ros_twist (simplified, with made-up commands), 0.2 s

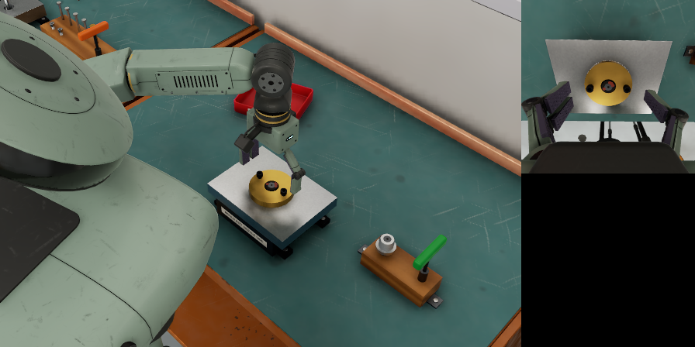R 594 -27 118, -1 0 -100, -25 -97 0, 112. Base. Camera -151 -450 1006, 60 36 -72, 51 -86 -1

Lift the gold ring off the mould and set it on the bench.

twist: {linear: {x: 0.000, y: 0.000, z: -0.013}, angular: {x: 0.00, y: 0.00, z: 0.00}}
gripper: {position: 0.112}
cmd_vel: {linear: {x: 0.000, y: 0.000}, angular: {z: 0.00}}
